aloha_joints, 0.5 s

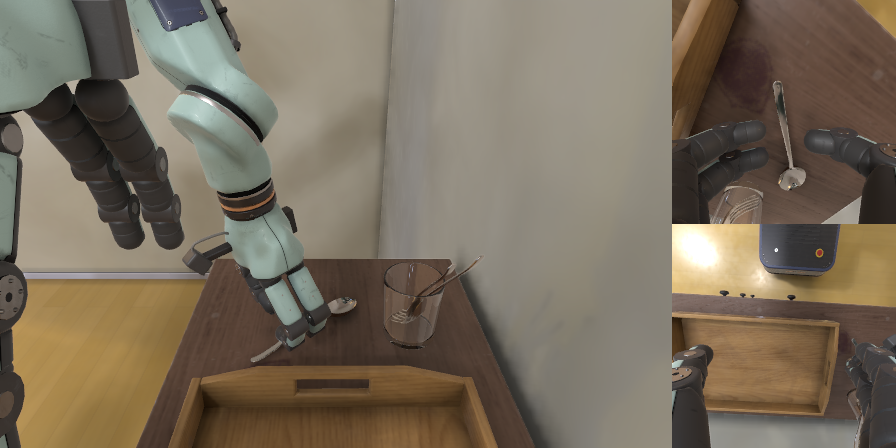R joints -20 29 6 103 -44 70 -69, 528 -65 266, 0 0 -100, 0 100 0, 152, tips 0 -92 177, 15 90 178, -15 90 178. L joints -13 47 -9 108 -57 32 -12, 607 184 41, 16 11 -98, -59 81 -1, 36, tips 0 32 160, 15 -27 160, -15 -27 160. Torso joints 542. Camera 664 -271 423, 2 88 -47, 100 -1 1
[-0.221, 0.825, -0.148, 1.879, -0.999, 0.563, -0.214, 0.24, 0.000, 0.032, 0.160, 0.015, -0.027, 0.160, -0.015, -0.027, 0.160, -0.355, 0.499, 0.105, 1.799, -0.764, 1.230, -1.207, 1.00, 0.000, -0.092, 0.177, 0.015, 0.090, 0.178, -0.015, 0.090, 0.178, 0.542]

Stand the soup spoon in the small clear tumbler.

[-0.239, 0.842, -0.164, 1.873, -1.000, 0.561, -0.175, 0.17, 0.000, 0.025, 0.158, 0.015, -0.022, 0.160, -0.015, -0.021, 0.160, -0.354, 0.499, 0.105, 1.799, -0.763, 1.230, -1.208, 1.00, 0.000, -0.092, 0.177, 0.015, 0.090, 0.178, -0.015, 0.090, 0.178, 0.542]
